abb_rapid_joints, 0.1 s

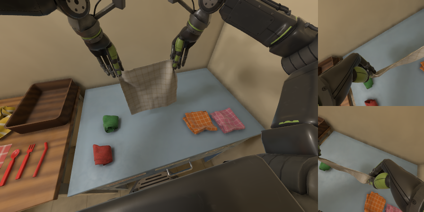R joints 107 51 -85 96 102 -85 57, 477 -185 1116, -36 33 -87, 92 1 -38, 0, tips 12 46 123, 21 49 125, 2 50 126, -13 47 121, -28 49 110. L joints 135 18 -124 89 126 -62 61, 482 29 1116, -37 -20 -91, -93 -1 38, 0, tips 11 -50 122, 22 -49 125, 2 -52 128, -13 -47 122, -27 -49 109. Torso joints 409. Base. Head -15 52. Camera 96 -21 1371, 59 -16 -79, -26 -97 0
T_ROB_R: MoveAbsJ [107.4,51.5,-85.1,96.3,102.4,-84.6,56.6], vmax, fine, tool0;
T_ROB_R: g_MoveTo 0.0;
T_ROB_R: Set_thumb [11.7,45.9,123.1];
T_ROB_R: Set_index [21.4,49.4,125.4];
T_ROB_R: Set_middle [1.7,50.1,125.8];
T_ROB_R: Set_ring [-12.5,46.7,121.2];
T_ROB_R: Set_little [-27.9,48.7,109.6];
T_ROB_L: MoveAbsJ [134.8,18.4,-124.1,88.7,125.8,-62.2,61.1], vmax, fine, tool0;
T_ROB_L: g_MoveTo 0.0;
T_ROB_L: Set_thumb [11.4,-49.8,121.7];
T_ROB_L: Set_index [22.3,-49.2,125.3];
T_ROB_L: Set_middle [2.0,-51.9,128.1];
T_ROB_L: Set_ring [-12.9,-47.3,121.8];
T_ROB_L: Set_little [-27.4,-48.7,109.0];
Set_torso [409.4];
Set_base [0.0,0.0,0.0];
Set_head [-15.1,52.1];

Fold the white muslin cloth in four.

T_ROB_R: MoveAbsJ [107.4,51.4,-85.1,96.3,102.3,-84.7,56.7], vmax, fine, tool0;
T_ROB_R: Set_thumb [21.4,84.8,97.7];
T_ROB_R: Set_index [18.1,24.3,112.0];
T_ROB_R: Set_middle [5.7,36.0,118.0];
T_ROB_R: Set_ring [-12.5,47.4,121.6];
T_ROB_L: Set_thumb [21.1,-84.2,98.9];
T_ROB_L: Set_index [18.1,-23.4,111.2];
T_ROB_L: Set_middle [5.7,-34.0,117.5];
T_ROB_L: Set_ring [-12.8,-47.7,121.8];
T_ROB_L: Set_little [-27.1,-49.1,108.7];
Set_base [0.2,0.0,0.0];
Set_head [-15.2,52.1];
